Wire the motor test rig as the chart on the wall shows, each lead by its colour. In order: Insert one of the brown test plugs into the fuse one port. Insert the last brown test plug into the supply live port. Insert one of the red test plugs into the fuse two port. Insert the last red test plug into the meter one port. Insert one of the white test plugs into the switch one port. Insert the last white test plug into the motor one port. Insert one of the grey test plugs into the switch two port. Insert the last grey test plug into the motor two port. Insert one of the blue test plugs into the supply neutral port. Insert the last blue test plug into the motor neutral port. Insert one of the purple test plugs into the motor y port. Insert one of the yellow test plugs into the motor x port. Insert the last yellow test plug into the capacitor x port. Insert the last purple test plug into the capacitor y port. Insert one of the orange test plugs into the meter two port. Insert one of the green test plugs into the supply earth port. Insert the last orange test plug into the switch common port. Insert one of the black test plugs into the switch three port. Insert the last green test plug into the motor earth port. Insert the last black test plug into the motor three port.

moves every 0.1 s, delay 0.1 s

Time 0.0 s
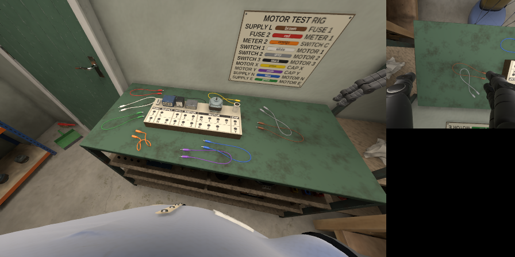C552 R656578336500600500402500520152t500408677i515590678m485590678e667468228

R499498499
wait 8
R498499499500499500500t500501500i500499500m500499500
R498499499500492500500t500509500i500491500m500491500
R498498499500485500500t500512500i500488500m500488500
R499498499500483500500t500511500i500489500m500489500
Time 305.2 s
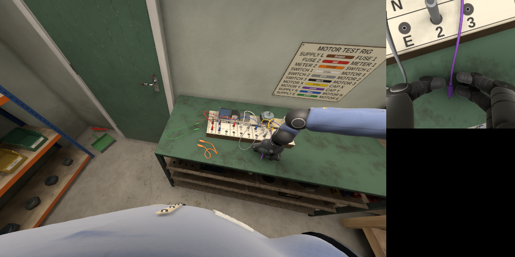C552 R609688343510598516586500449020t500478659i515521660m485521660e683552281

hold
Rt500504500i500496500m500496500
Rt500505500i500495500m500495500
Ri500495500
Rt500504500i500495500m500495500
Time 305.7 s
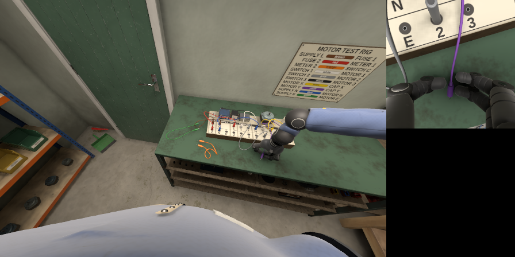C552 R609688343510598516586500449013t500482659i515517660m485518660e683552281

Rt500503500i500495500m500495500
Rt500503500i500495500m500495500
Rt500499499i500495500m500501500
Ri500495500m500501500
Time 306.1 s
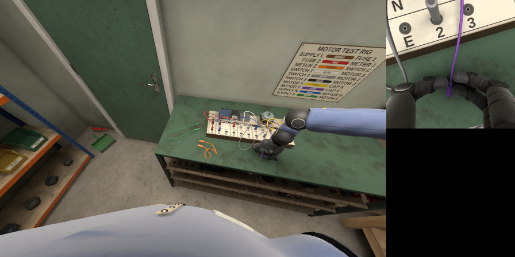C552 R609688343510598516586500449006t500484659i515512660m485514660e683552281

Ri500495500
Ri500495500
Ri500495500
Rt500502500i500499499m500499499
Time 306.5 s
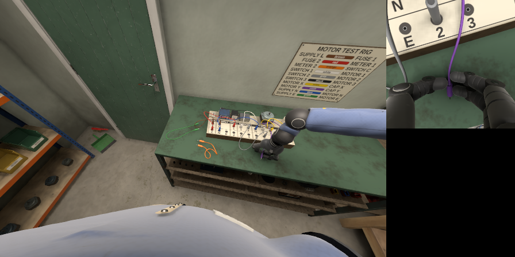C552 R609688343510598516586500449006t500483658i515507661m485515660e683552281

Rt500504499i500499498m500497499
Ri500499498
hold
R498496499m500497499
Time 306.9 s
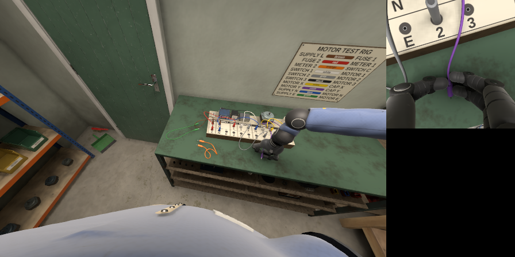C552 R609688343510598516586500449003t500484658i515506660m485514660e683552281

R498494499t500503499
R499489500
R499483500i500497499m500497499
R499475499
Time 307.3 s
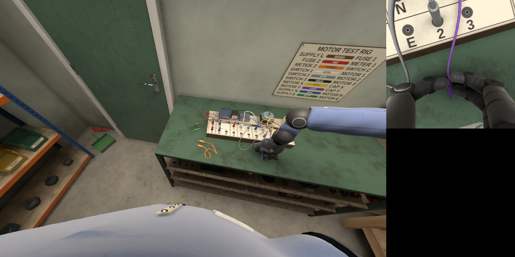C552 R609684343510598517586500449003t500485658i515506660m485514660e683549280

R499470499t500503499
R499479499t500504498m500496498e502489494
Ri500496498
Rt500505498m500495498
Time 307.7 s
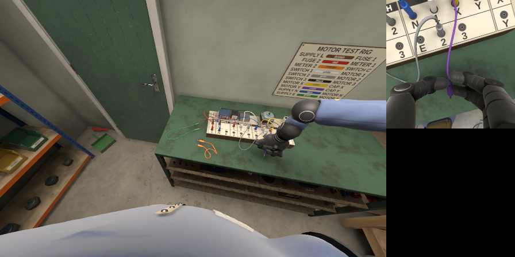C552 R609675343510598517586500450002t500485658i515506660m485514660e684545278

R499499500
R499497499500501500500
R498488499500504500500i500496498
R498476499500507500500m500495498
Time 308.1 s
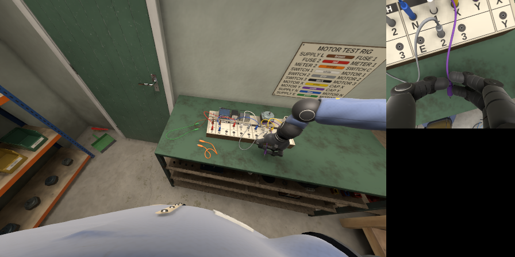C552 R609674343510598516586500448001t500486658i515505660m485513660e684544278

R499459500500513500500t500505497
R499444500500520499500t500506497i500495497m500494497e497470500
R501435501499527499500e494462502
R502435502499532499500e494464502
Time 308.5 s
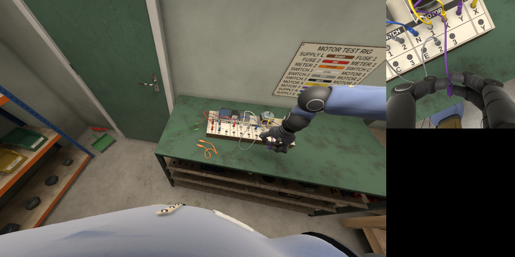C552 R609654343513598514570501429001t500486658i515505660m485513660e682531278

R505443503499535499500e493470503
R507452504499536499500e491466503
R509459504499538499500e488461503
R512460506499545499500e485455502
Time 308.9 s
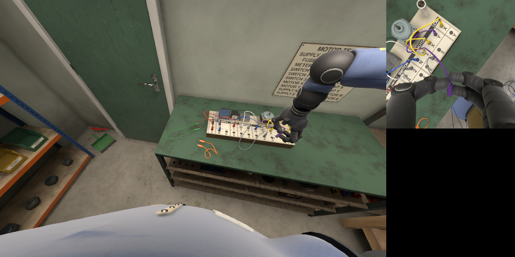C552 R613631344518598506524501403001t500486658i515505660m485513660e678515279

R515464508499552499500e486459500
R516475508499553500500e490473499
R518486508499553500500e493481498
R520493507499554499500e497492498
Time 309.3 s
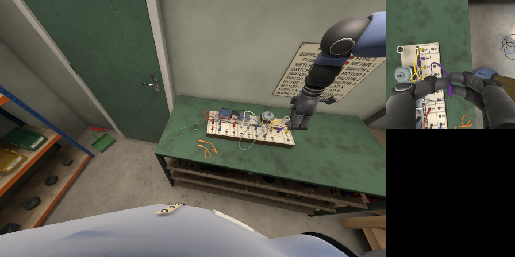C552 R620619347516598491449500414001t500486658i515505660m485513660e674501278

R520495507499555499500e504505496
R519497507500553499500e510514492
R519498507500553499500e512515488
R519499507500554499500e513517485
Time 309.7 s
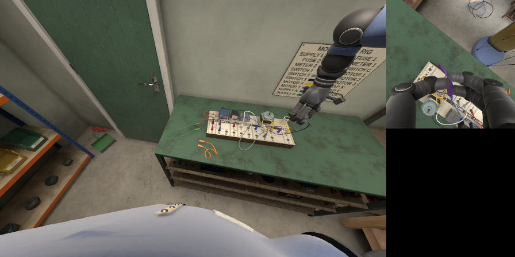C552 R629617351503598481402500481001t500486658i515505660m485513660e677505274

R520498507500554499500e515520482
R520498506499553500500e515520480
R520499506497553501500e515521479
R519499506495553504500e515523478
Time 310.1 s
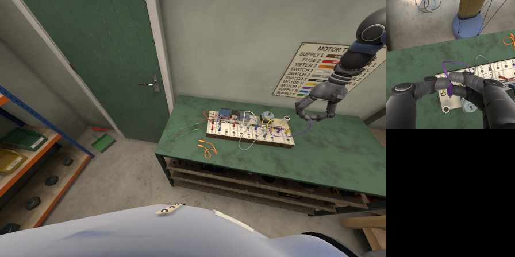C552 R638617354487598483420500560001t500486658i515505660m485513660e683513266

R519500506494552509500e516526473
R519501505494550514500e519534464
R518503503496547518500e520541455
R516507501499542521500e520546443
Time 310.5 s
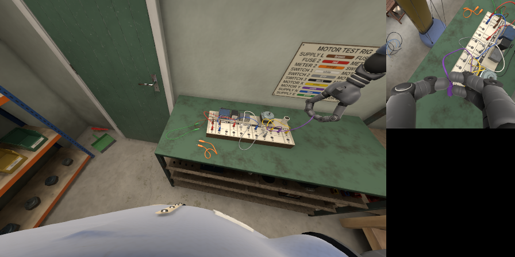C552 R647618357461592495488501599001t500486658i515505660m485513660e691527250

R513510500502537521500e516545438
R511514500504534521500
R507519500507531521500
R506521499510528520500
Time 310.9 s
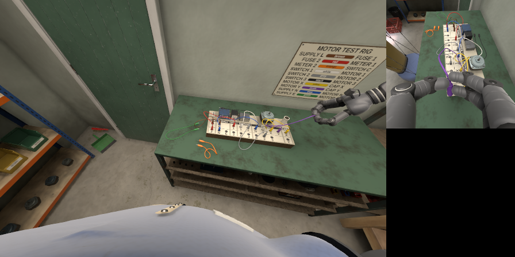C552 R652624359439575525541504591001t500486658i515505660m485513660e695546223

R505522499511524519500
R502523498512519517500
R499525498512515514500
R499526498512514513500
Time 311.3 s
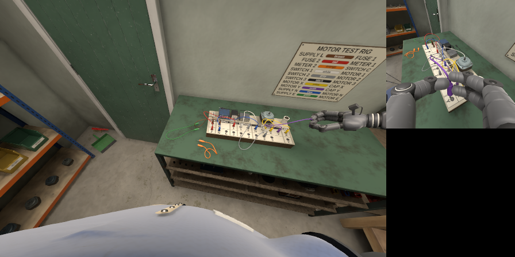C552 R654634360435552555568507573001t500486658i515505660m485513660e694556203

R498527499512512513500
R498530499511509512500
R497531500510506510500
R495532501510504509500
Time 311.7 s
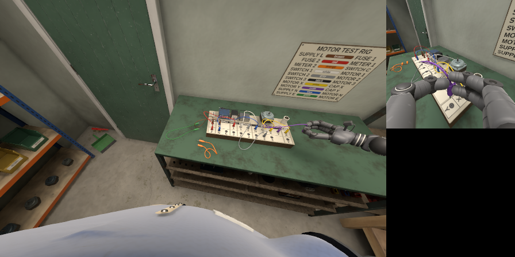C552 R655647361437531571576510564001t500486658i515505660m485513660e694558204

R492531503508502506500e505504543
R490529505505501503500e502507544
R490519507e501507533
R492512504
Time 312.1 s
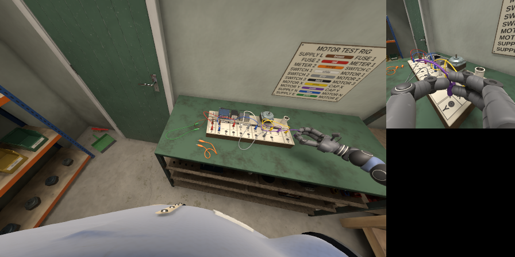C552 R653660363436520575577511563001t500486658i515505660m485513660e695561219

R496504501500501500500
hold
hold
hold
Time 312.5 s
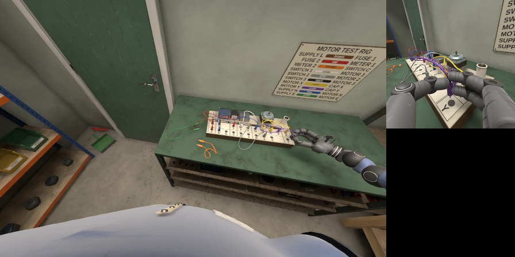C552 R652662364437519575578511562001t500486658i515505660m485513660e695561220

R501504499500500499500
R502508498500500498500
R500506498e499507504
R498503500e500506503
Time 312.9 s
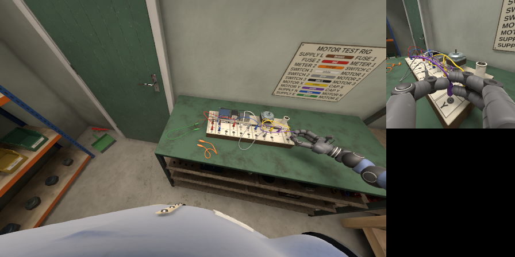C552 R653665364437520575578510562001t500486658i515505660m485513660e695562221

R497503501e500506504
R496502502e499507507
R497502501e500505504
R499501500e500504503
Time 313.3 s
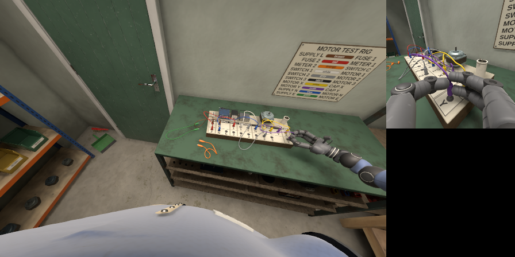C552 R652667364437520575578510562001t500486658i515505660m485513660e695564222

R499502498e500504502
R499501499e499507503
R499502499e500504503
hold
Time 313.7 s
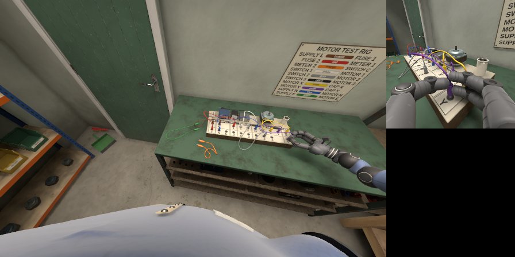C552 R652668365437520575578510562000t500486658i515505660m485513660e695565222

R499500499
hold
Rt500507496i500494497m500493497
Rt500512493i500491494m500489494
R499501499t500515491i500488493m500487493
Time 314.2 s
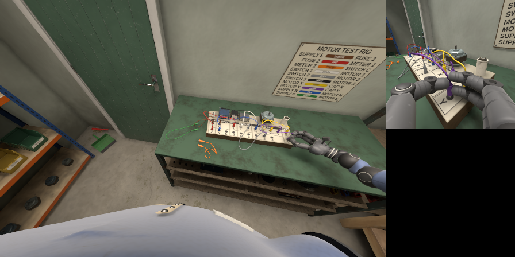C552 R652668365437520575578510562000t500486658i515504660m485513660e695566222

R499504499e499508503
R498506498m500486493
R499506498
R499508498
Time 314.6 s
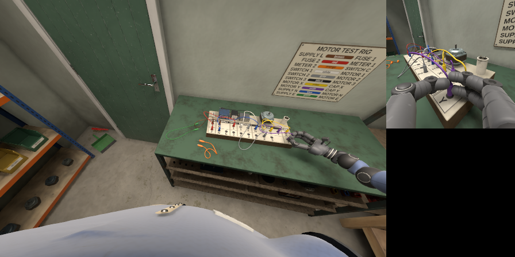C552 R652669365437520575578510562000t500487658i515504659m485513660e695567222

R498508498e499509504
R498505499t500515491e499509501
R498505498
R499505498
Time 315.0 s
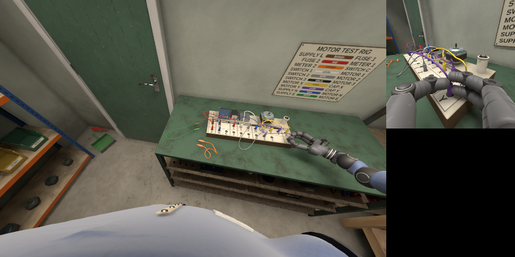C552 R652670365437520575578509562000t500487658i515504660m485513661e695568222

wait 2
R499502498t500513492i500491494m500488493
R499499498t500505496i500501497m500495496
Rt500495500i500513500m500504499
R500499498t500491501i500516501m500507500
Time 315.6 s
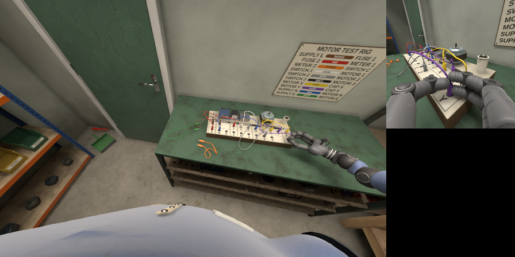C552 R652670364437521575578510562000t500486658i515505659m485513660e695568221

R500498497t500490502i500516501m500508500
R499497497t500492501i500509501
R499497498t500498500i500503500m500502500
hold
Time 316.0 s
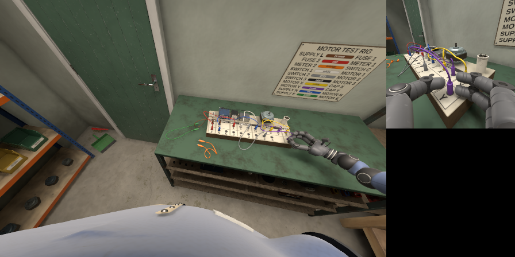C552 R652670363437521575578510562022t500476659i515521660m485521660e695568220

Rt500502500
hold
R499498499
R501497497
R504496493
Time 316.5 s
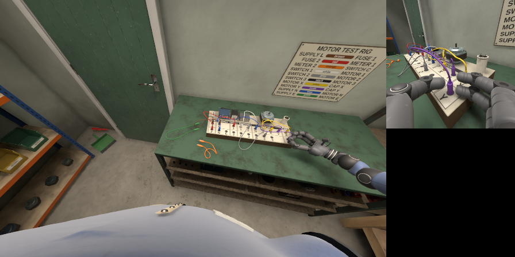C552 R653670363437521575578510562021t500478659i515521660m485521660e695568219

R510492485
R515487479
R510480475498500498500
R499475476496499496500
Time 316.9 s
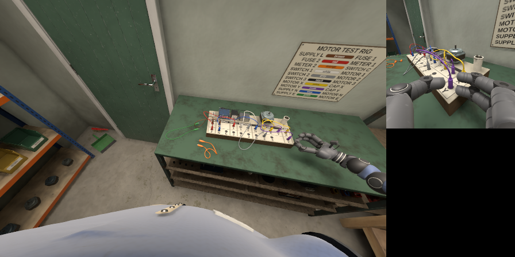C552 R658665355438522575578510562020t500478659i515521660m485521660e694563209

R480473485493496493500
R464474495491493490500
R457478501489489488500
R457482503489485487500
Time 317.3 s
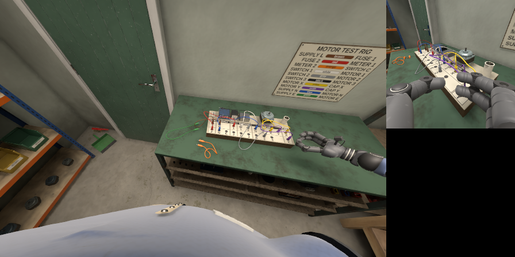C552 R645655351436540565573507568020t500478659i515521660m485521660e694557199

R457484504489482486500
R456485504489478484500
R456486504490474481500
R455488505491472480500e502495571
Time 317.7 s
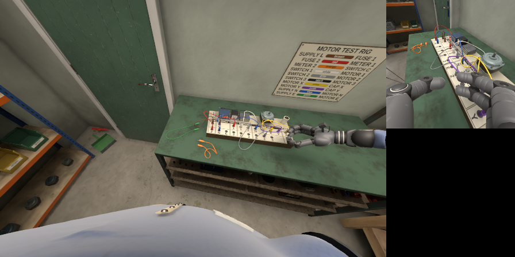C552 R626650352432563537550504586020t500478659i515521660m485521660e695558214

R457490505493471480500
R457492505495469479500
R458494505496470480500
R461495503498470481500
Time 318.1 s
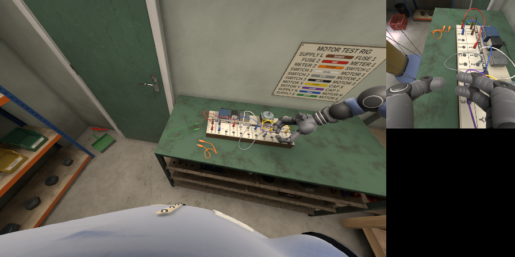C552 R610648353445583505511501599020t500478659i515521660m485521660e694554246

R460496502501469481500
R459497502503468481500
R456498502505465482500
R453499502508461482500
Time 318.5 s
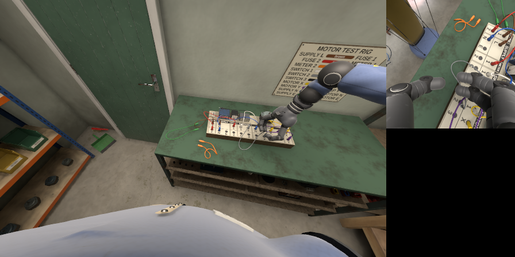C552 R593647353472595489462500593020t500478659i515521660m485521660e683547279

R451499501511459483500e460478570
R448498501513456486500
R445498499514452489500
R443499499514450493500e463491546
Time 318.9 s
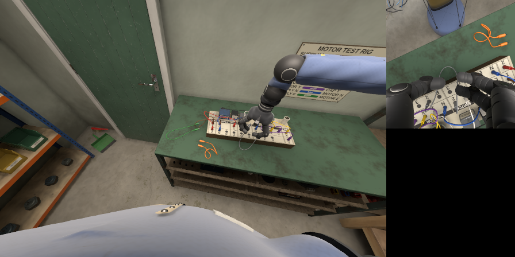C552 R572647354499600499411500547020t500478659i515521660m485521660e666538308

R443501500512450497500e466489537
R443503500508451500500e470493531
R442506501504451501500e469495530
R442512502502453501500e463491531
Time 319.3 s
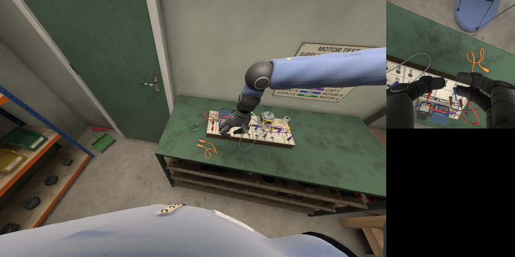C552 R546650355497599511404501471020t500478659i515521660m485521660e649534325

R442518502500457501500e460499532
R441524502500460501500e460514532
R443529502500464502500e462524529
R447532502500469502500e461527527
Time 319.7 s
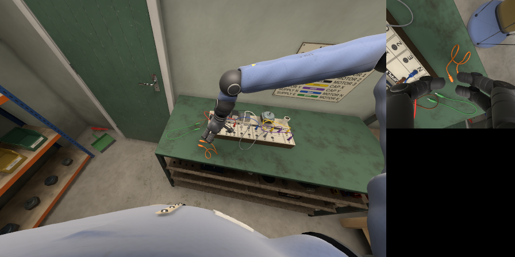C552 R521660356491599507439501420020t500478659i515521660m485521660e629536341

R453532501500475501500e462529524
R465525500500483501500e475533515
R478517500500490501500
R490508500
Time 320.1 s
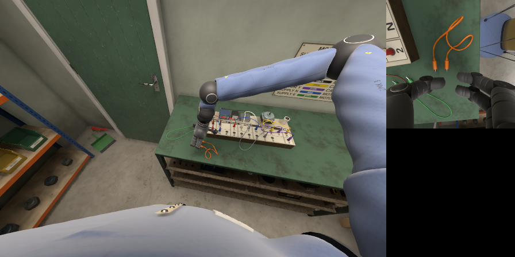C552 R506671356489599504465500406020t500478659i515521660m485521660e615548349

hold
hold
R506505499
R514513500
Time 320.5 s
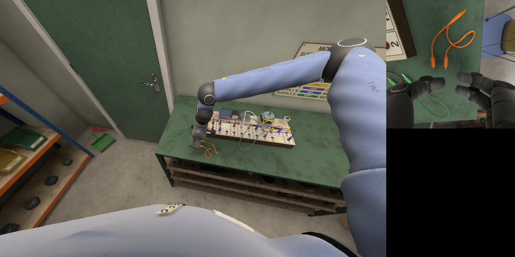C552 R506673356489599504465500406020t500478659i515521660m485521660e616549349

R522521500
R525526499
R520527498
R509522499
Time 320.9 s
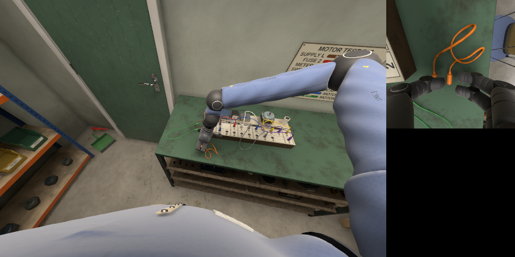C552 R516684356489599504465500406020t500478659i515521660m485521660e624557344

R500514500
R497508500
R495504500e499503501
R494502501e497501502
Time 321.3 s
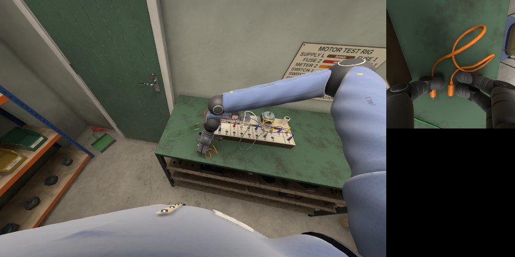C552 R516689356489599504465500406020t500478659i515521660m485521660e624560344

R496501501e499501501
R498502500e503504499
Re503502499
R499501499i500500501
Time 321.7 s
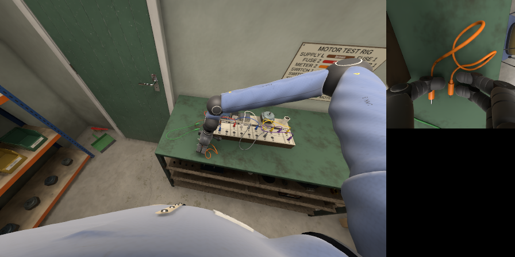C552 R515689357489599504465500406020t500478658i515520659m485521660e623560345

hold
Ri500500502
Rt500499500
Rt500504500i500496502m500495500
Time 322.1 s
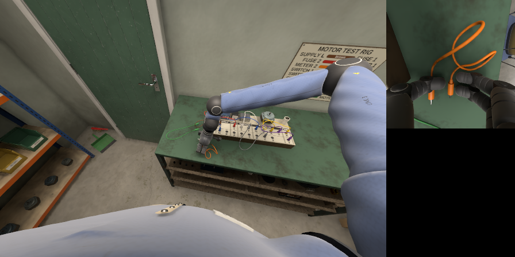C552 R515689357489599504465500406020t500478658i515520659m485521660e622560345

Rt500505500i500496501
Ri500496501m500495500
Rt500504500i500496501m500495500
Rt500503500i500496501m500495500
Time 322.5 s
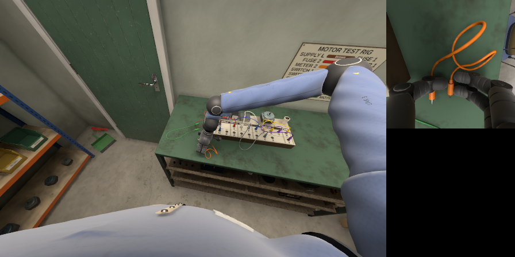C552 R515690357489599504465500406010t500483659i515515659m485515660e622560345

Rt500503500i500496501m500495500
Rt500498500i500496501m500500499
Ri500496501
Ri500496501
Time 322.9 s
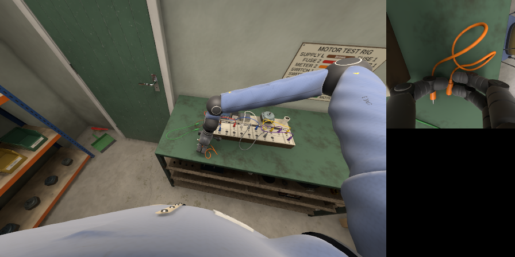C552 R515690357489599504465500406007t500483659i515511659m485514660e622560345

Ri500496501
Ri500496501
Ri500496501
Ri500496501
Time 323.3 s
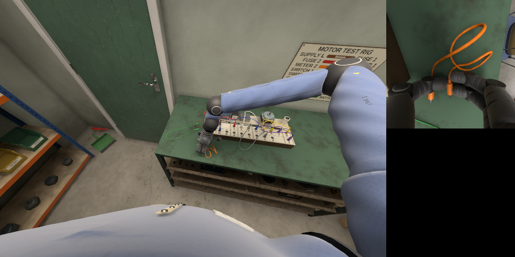C552 R515690357489599504465500406006t500482659i515507659m485514660e622560345

Ri500496501
Rt500503499i500501500m500499500
Rt500505498i500499499m500497499
Rt500506498
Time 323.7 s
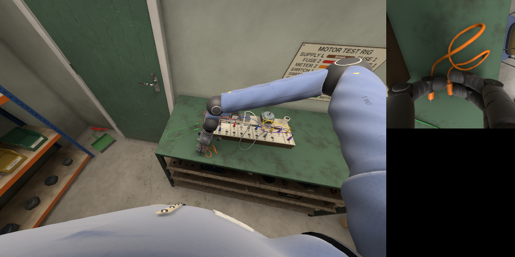C552 R515690357489599504465500406005t500483658i515506659m485514660e622560345

R499497499m500496499
R499493499t500505498i500498499
R499488499t500505498i500496499m500495498
R499483499500501500500t500503499i500497499m500496498
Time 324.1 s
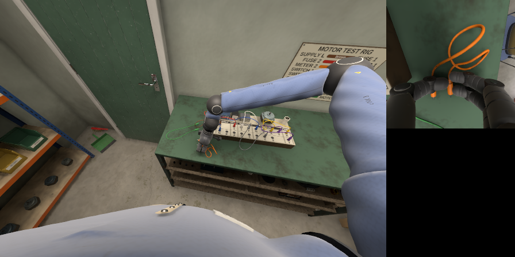C552 R515687357489599504465500406003t500485658i515506660m485514660e623559345

R500478501501504501500i500498499m500497498
R500472503501506502500i500498499
R499467504501507503500e513481494
R499463505501507502500
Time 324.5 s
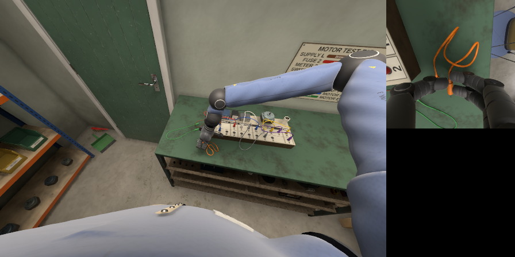C552 R515675358486599507457500409003t500485658i515506660m485514660e627552343

R499458506501507502500
R499455506501507502500
R498453506501508502500m500496499e509472492
R498451506501508502500t500504498i500497498m500496498e509469491
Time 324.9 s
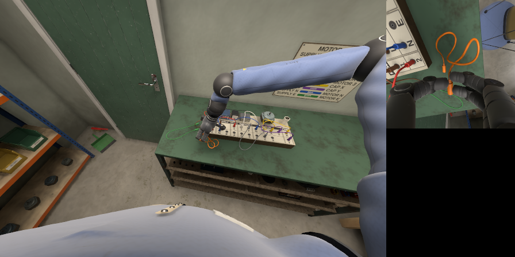C552 R515656361484598510447500415003t500485658i515506660m485514660e630540340

R499448507501508502500i500496498m500495498e510469489
R499447507502508502500t500505498e510470488
R499444508502508502500t500506497i500495497m500494497e510468487
R499445507501508502500i500495497e508469487
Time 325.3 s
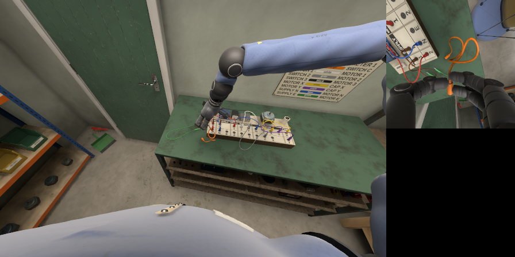C552 R515632365482597515437500422002t500485658i515506660m485514661e634525335

R499444507501508502500t500506497e507469486
R498445507502507502500e506470486
R498445507502508502500e505471486
R499446507502508502500e504471485
